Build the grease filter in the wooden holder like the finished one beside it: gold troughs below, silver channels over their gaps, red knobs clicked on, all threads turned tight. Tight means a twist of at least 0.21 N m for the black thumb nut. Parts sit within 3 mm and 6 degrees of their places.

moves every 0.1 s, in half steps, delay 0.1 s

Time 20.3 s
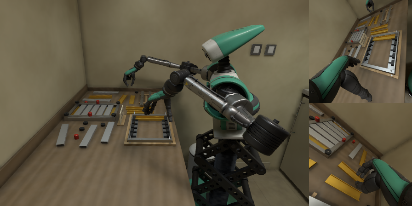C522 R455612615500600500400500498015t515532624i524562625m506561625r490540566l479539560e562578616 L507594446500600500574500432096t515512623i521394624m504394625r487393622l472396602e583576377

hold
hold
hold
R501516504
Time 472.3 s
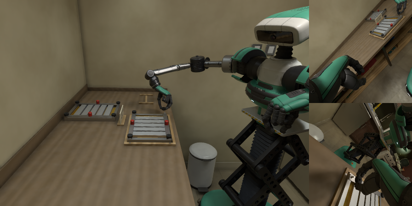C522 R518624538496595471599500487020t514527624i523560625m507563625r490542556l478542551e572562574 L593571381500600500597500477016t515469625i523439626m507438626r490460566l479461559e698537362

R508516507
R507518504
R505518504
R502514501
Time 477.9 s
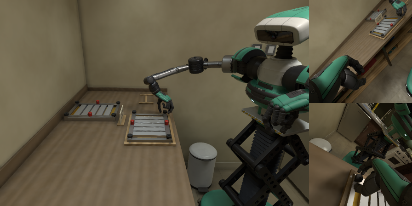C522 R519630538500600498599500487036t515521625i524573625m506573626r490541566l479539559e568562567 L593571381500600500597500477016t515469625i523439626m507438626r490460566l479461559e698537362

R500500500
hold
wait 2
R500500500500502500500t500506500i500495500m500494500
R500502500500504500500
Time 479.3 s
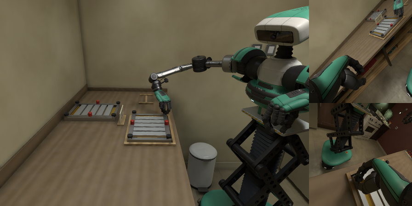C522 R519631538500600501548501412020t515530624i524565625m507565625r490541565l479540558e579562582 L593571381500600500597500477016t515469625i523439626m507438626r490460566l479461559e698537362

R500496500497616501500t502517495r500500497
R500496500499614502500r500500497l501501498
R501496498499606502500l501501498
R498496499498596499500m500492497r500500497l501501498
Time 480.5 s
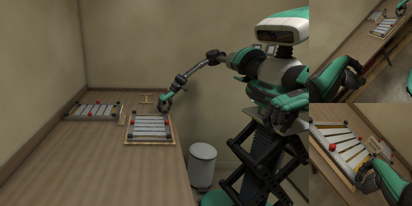C522 R520631538501600500401501483020t514529624i524564625m506563625r490542557l478542551e603555597 L594571381500600500597500477016t515469625i523439626m507438626r490460566l479461559e698537362

R496498499500608500500e440520471
R496498499502614501500
R494498500503616499500
R496500501501616496500
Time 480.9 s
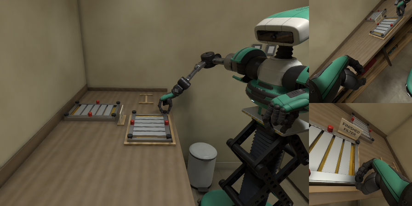C522 R519631538499600499418500557020t513529624i523563625m506564626r489543556l478542551e590559590 L594571381500600500597500477016t515469625i523439626m507438626r490460566l479461559e698537362

R496500501501616496500t505518494i499494498m500492497e418524431
R497500501503616497500
R497498501503602497500t506519494
R497498501503562497500
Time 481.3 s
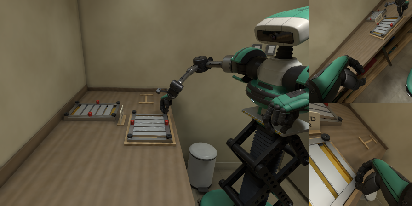C522 R519631538499600499482500598020t513529624i523563625m506564626r489543556l478542551e576565578 L594571381500600500597500477016t515469625i523439626m507438626r490460566l479461559e698537362

hold
R499498502501504498500
hold
R497498501t504513497i499496499m500495498
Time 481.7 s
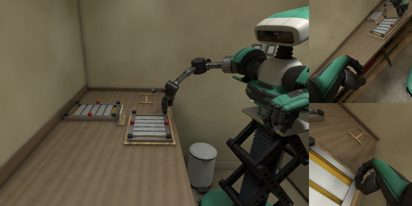C522 R519631538499600500491500600020t514529624i523563625m506564626r489543556l478542551e575565576 L594571381500600500597500477016t515469625i523439626m507438626r490460566l479461559e698537362

R497498501501498498500t500503500i500499500m500499500
R497498501501496498500t499499500i500501500m500501500
R500500500501496498500t500499500i500501500m500501500
R502500501501482498500t500498500i500502500m500502500
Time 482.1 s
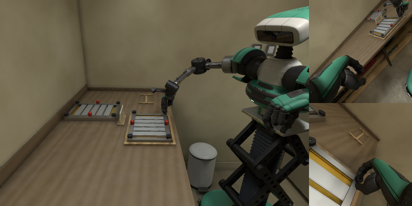C522 R519631538500600500488500599023t513527625i523564625m506566626r489543556l478542551e575565576 L593571381500600500597500477016t515469625i523439626m507438626r490460566l479461559e698537362

R504500499500442500500t500498500i500503500m500502500
R506500500500406500500t501494500i500506500m500507500r500499502l500499501
R506498500500388500500t501496499m500505499r500499504l501497503e563470562
R504498501502384501500t502498500i500504500l501498505
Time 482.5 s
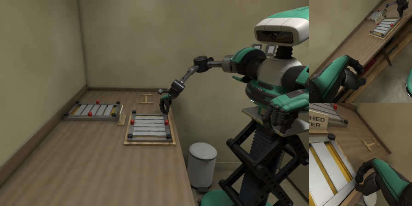C522 R519631538500600500438500579033t514522624i523569625m506571626r490542558l478540552e583562585 L593571381500600500597500477016t515469625i523439626m507438626r490460566l479461559e698537362

R502498501499384502500r500499507l500499503
R502500501500386500500l500500502
R500498500499390502500l500500502
R500500500499396502500r500500502
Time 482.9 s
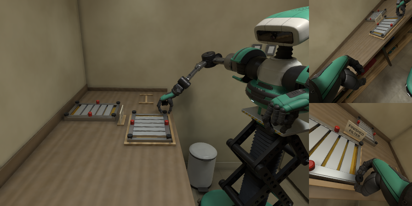C522 R520631537501600501400501509034t515522625i524571625m506572625r490541564l478539556e599556596 L594571381500600500597500477016t515469625i523438626m507438626r490460566l479461559e698537362

R501500503499408502500l501500502
R499498502498420499500l501500502
R497498503498428499500r500499501
R497500503499430502500l500500502
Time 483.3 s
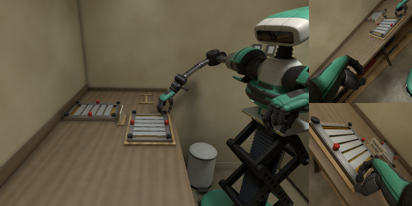C522 R520631538501600501413501452034t515522625i524571625m506572625r490541566l479539558e604555598 L594571381500600500597500477016t515469625i523439626m507438626r490460566l479461559e698537362

R497500501499428502500
R499500502500428500500
R500500500500420500500
R500500500500410500500
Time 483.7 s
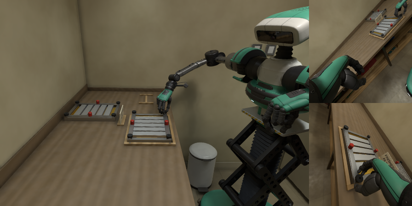C522 R520631538500600501456501410034t515522625i524571625m506572625r490540566l478539559e600556596 L594571381500600500597500477016t515469625i523439626m507438626r490460566l479461559e698537362

R499498497497400501500e437512468
R499498497497392501500
R498498499499386502500
R501502498502384501500
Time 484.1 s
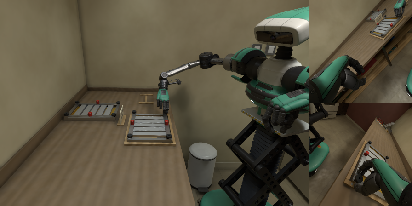C522 R520631538499600500521500402034t515522625i524571625m506572625r490540566l478539559e586559588 L593571381500600500597500477016t515469625i523439626m507438626r490460566l479461559e698538362

R501500498502384501500
R501500498502384501500
R502502501503384499500
R502502501504384499500e448500429
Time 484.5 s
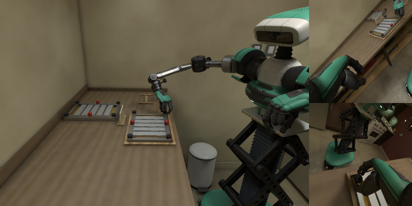C522 R520631538500600499590499457034t515522625i524571625m506572625r490540566l478539559e572563573 L593571381500600500597500477016t515469625i523439626m507438626r490460566l479461559e698538362

R500502500504384501500
R500500500503384503500
R501502503504402501500
R499500502502444501500
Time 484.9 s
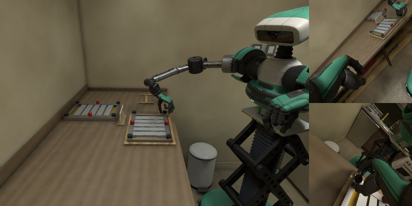C522 R520631538500600499596500528034t515522625i524571625m506572625r490540566l478539559e566562565 L594571381500600500597500477016t515469625i523438626m507438626r490460566l479461559e698537362

R499500502502480501500
hold
hold
R500500500500504500500t500505500i500496500m500496500
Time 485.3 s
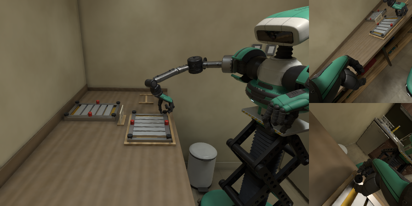C522 R520631538500600500595500532034t515522625i524571625m506572625r490540566l478539559e566561564 L593571381500600500597500477016t515469625i523439626m507438626r490460566l479461559e698537362

Rt500506500m500495500
R500500500500506500500i500496500
R500500500500514500500t500501500i500496500m500495500e498494499
R500500500500550500500i500496500m500495500
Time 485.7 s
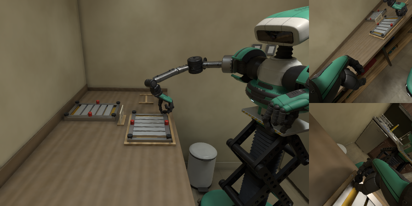C522 R520631538500600500596500526025t515526625i524566625m506566625r490540566l478539559e566561564 L593571381500600500597500477016t515469625i523439626m507438626r490460566l479461559e698537362

R500498500500588500500i500496500m500495500
R501500503501610498500i500501500m500495500
R499498502498614499500t501506498i500499499m500499499e533502552
R499498502498614499500t501513497i499496499m500497498r500500498l501500498
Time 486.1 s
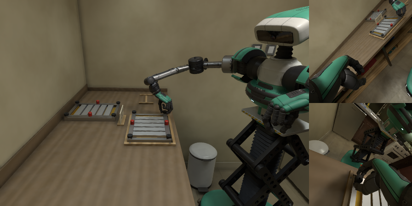C522 R520631537500600500591500458022t514526625i524565625m506562626r490540566l478539559e570562571 L593571381500600500597500477016t515469625i523439626m507438626r490460566l479461559e698537362

R499498502500616500500t502519495i499492498m500494497r500500497
R502498501498616499500t503518495m500493497l501501497
R504496501497614501500i499492498m500492497r500500497
R504496501497614501500r500500497l501501498e580476568
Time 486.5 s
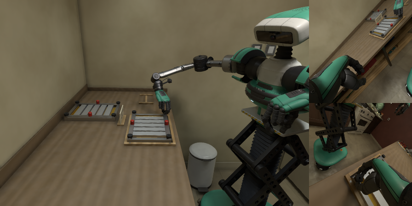C522 R519632538500600501532500405019t513529624i524564625m506563625r490540563l479540557e583561585 L593571381500600500597500477016t515469625i523439626m507438626r490460566l479461559e698537362

R503496499500614500500l500500498
R504496499500608500500t505516496r500500497l500500498
R504498499499600502500
R504496499499590502500i499492497r500501497l500501498
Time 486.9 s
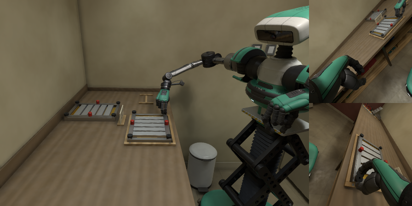C522 R519632538501600501457501410019t514529624i524564625m507563625r490540560l479540554e598556595 L593571381500600500597500477016t515469625i523439626m507438626r490460566l479461559e698537362

R503496497499580502500
R503498497499574502500
R503496497499570502500r500501498l500501498
R503496497500570500500
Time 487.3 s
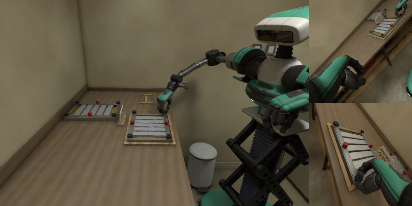C522 R520632538501600500416501446019t514529624i524564625m507563625r490541558l478541553e604554598 L593571381500600500597500477016t515469625i523439626m507438626r490460566l479461559e698537362

R504498495500570500500
R501498496502576501500t504516495r500501499
R501498496502590501500
R499498496502602501500
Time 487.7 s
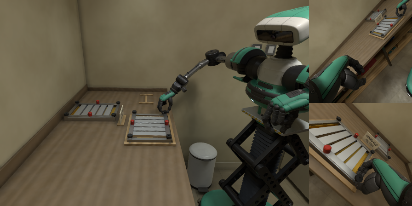C522 R520632538501600499400501509019t515529624i524564625m507563625r490542556l478542551e601556596 L594571381500600500597500477016t515469625i523439626m507438626r490460566l479461559e698537362

R499498496502610501500r500502499e428522463
R499498496502614501500
R497498497502616501500
R497498497503616499500
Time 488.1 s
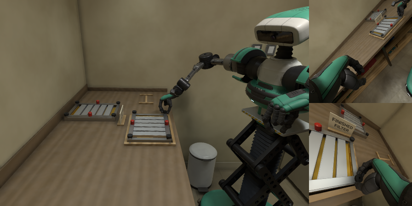C522 R520632538500600499438501578019t514529624i524563625m507562625r490543556l478542551e586560588 L594571381500600500597500477016t515469625i523439626m507438626r490460566l479461559e698537362

R497498497503614499500
R497498497503604499500e441520437
R499498497503564499500
R496498499503524499500
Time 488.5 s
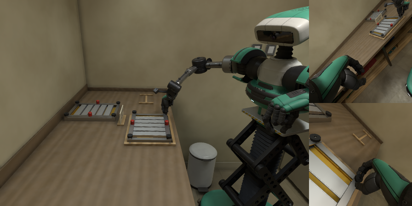C522 R520632538500600500490500600019t514529624i524563625m507562625r490544556l478542551e575565576 L594571381500600500597500477016t515469625i523438626m507438626r490460566l479461559e698537362

R498498499500504500500
hold
hold
R496498499500496500500t503512497i499494499m499495498
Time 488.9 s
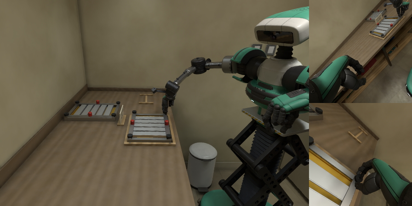C522 R520631538500600500492500600019t515529624i524563625m507562625r490544556l478542551e575565576 L594571381500600500597500477016t515469625i523439626m507438626r490460566l479461559e698537362

R496498499500494500500t501504499i500498499m500498499
R496498499500494500500t500499500i500501500m500501500
R498498499502486501500t500499500i500501500m501501500
R498498499502450501500t500498500i500502500m500502500
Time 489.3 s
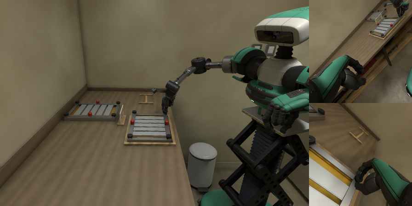C522 R520631538500600500483500599023t514527624i524565625m507564625r490544556l478542551e575565577 L594571381500600500597500477016t515469625i523439626m507438626r490460566l479461559e698537362

R498498499500410500500t500498500i500503500m500502500
R501498498500390500500t500495500i500506500m500507500r500499502l500499501
R503498499499386502500m500508500r500498504l501498503
R503498499499384502500t501497500i500503500m500506500r500496505l501498506
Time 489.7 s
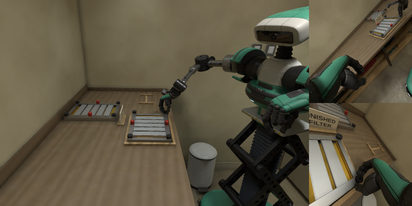C522 R520631537500600500420500560033t514523624i524571625m507571625r490542558l478540553e586561588 L594571381500600500597500477016t515469625i523439626m507438626r490460566l479461559e698537362

R502498501499384502500m500502500r500498506l500500504
R502498501499388502500m500499500r500499503l500499503
R502498501499394502500r500499503l500500502
R499500502499406502500r500500502
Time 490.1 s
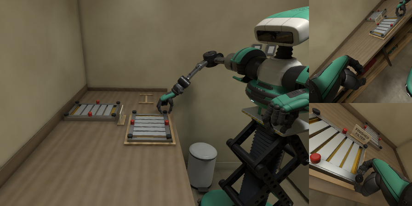C522 R520631537501600501400501494034t515522624i524571625m507572625r490540563l478539557e601556597 L594571381500600500597500477016t515469625i523438626m507438626r490460566l479461559e698537362

R499500502499418502500r500501503l500500502
R497498501497426501500r500500502
R497498501498430499500r500500502
R497498501500432500500l501500501
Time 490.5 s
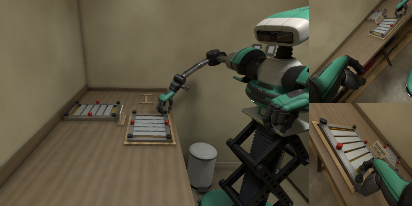C522 R520631538501600500418501443034t515522624i524571625m507571625r490540566l478539559e604555598 L594571381500600500597500477016t515469625i523439626m507438626r490460566l479461559e698537362

R499500502499430502500
R500500500499424502500
R500500500500414500500
R499500497500404500500e439516468
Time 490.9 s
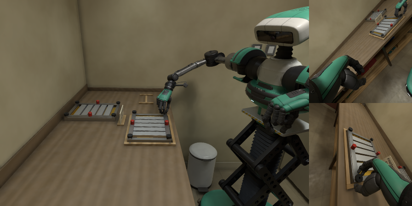C522 R520631538500600501459501409034t515522624i524571625m507571625r490540566l479539559e598557595 L594571381500600500597500477016t515469625i523439626m507438626r490460566l479461559e698537362

R499500497500394500500
R499498497499388502500e419516447
R503502499500384500500
R500500500500384500500
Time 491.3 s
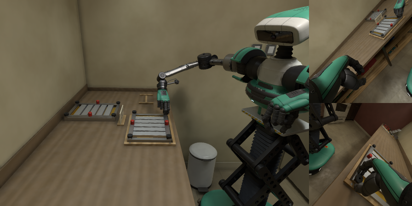C522 R520631538499600500534500406034t515522624i524571625m507571625r490540566l479539559e583560585 L594571381500600500597500477016t515469625i523439626m507438626r490460566l479461559e698537362

R500500500502384501500
R500502500502384501500e434506422
R500502500504384501500
R500500500504384501500
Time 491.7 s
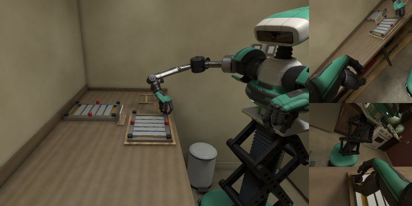C522 R520631537499600498592500461034t515522624i524571625m507571625r490540566l479539559e570562571 L593571381500600500597500477016t515469625i523438626m507438626r490460566l479461559e698537362

R502502501504384501500e471492456
R499500502504392501500
R499500502504430501500
R499500502502472501500
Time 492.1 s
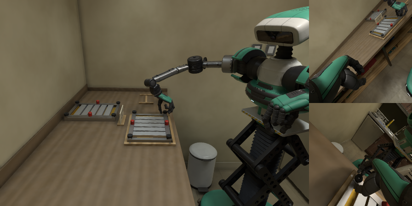C522 R520631537500600499596500529034t515522624i524571625m507571625r490540566l479539559e566561564 L593571381500600500597500477016t515469625i523439626m507438626r490460566l479461559e698537362

hold
hold
R500500500502502501500t500503500i499499500m500497500
R501500498502504501500t500505500i499496500m500495500
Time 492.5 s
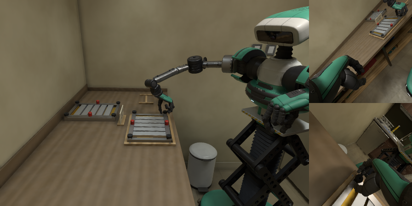C522 R520631538500600500595500531032t515523624i524570625m507570625r490540566l479539559e566561564 L593571381500600500597500477016t515469625i523439626m507438626r490460566l479461559e698537362

R501500498500506500500t500505500
R500500500500514500500t500505500m500495500
R501500503500550500500t500504500i500497500m500495500
R501500503500588500500t500504500i500497500m500495500
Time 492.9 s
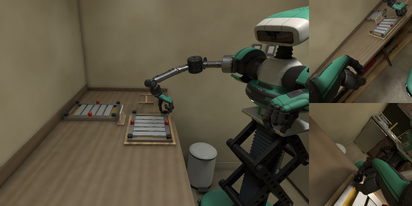C522 R520631537499600500599500516023t515528624i523567625m507565625r490540566l479539559e566562565 L593571381500600500597500477016t515469625i523439626m507438626r490460566l479461559e698537362

R501500503498610499500t500499500i500497501m500495500e523504538
R499498504498616499500i500496501m499500500
R501498503498616499500t502507498i500499499m500497498r500500499
R501500503498616499500t503515496i500497498m499494497r500500497l500500497
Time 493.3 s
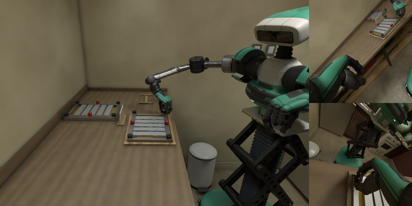C522 R520631537499600500574501433022t514527624i524564625m506563625r490540566l479539559e573562574 L593571381500600500597500477016t515469625i523438626m507438626r490460566l479461559e698537362

R499498502498616499500t503521494i499495497m500491496e566486573
R500498500498616499500r500500497
R502496501498616499500t502518495i499494498r500500497l501500498
R503496499498616499500t502517495m499491496l501501498
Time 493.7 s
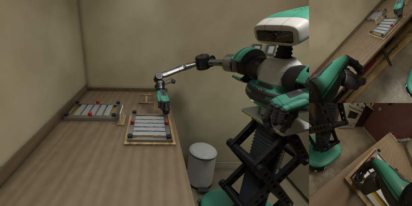C522 R519632538500600501512501401020t514529624i524565625m507563625r491540562l479540556e587559588 L593571381500600500597500477016t515469625i523439626m507438626r490460566l479461559e698537362

R503496499498608499500r500500497l501501498
R503496499499598502500r500500497l500500498
R503496499499588502500
R503496497497580501500r499501497l500500498
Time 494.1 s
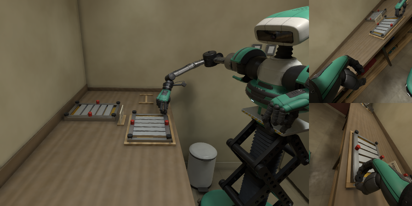C522 R520632538501600501445501417020t514529624i524565625m506563625r491540559l479540554e600556596 L593571381500600500597500477016t515469625i523439626m507438626r490460566l479461559e698537362

R501496496497574501500
R501496496499570502500
R501496496500570500500r500501499l500501499
R501496496500572500500
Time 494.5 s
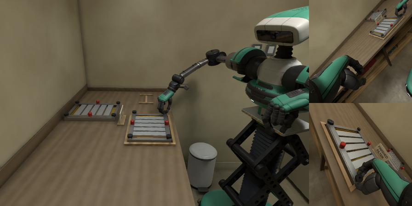C522 R520632538501600501411501454020t514529624i524565625m506564625r490541557l479541552e604554598 L593571381500600500597500477016t515469625i523439626m507438626r490460566l479461559e698537362

R501498496500574500500
R501498496499588502500r500501499l500501499
R499498496499602502500
R499498497500610500500e430520463
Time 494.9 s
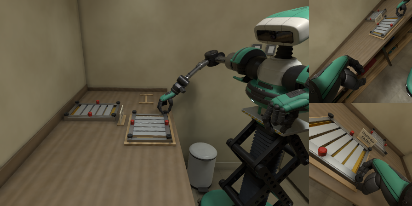C522 R520632538501600500401501514020t514529624i524565625m506563625r490542556l478542551e599557595 L594571381500600500597500477016t515469625i523439626m507438626r490460566l479461559e698537362

R499498497500614500500r499502499
R499498497502616501500
R499498497503616499500
R498498499501616498500
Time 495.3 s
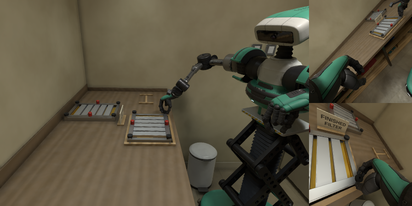C522 R520632538500600499442501581020t514529624i524564625m506563625r490543556l478542551e583562585 L594571381500600500597500477016t515469625i523439626m507438626r490460566l479461559e698537362

R498498499501612498500e436522434
R498498499503576499500
R498498499503532499500
hold
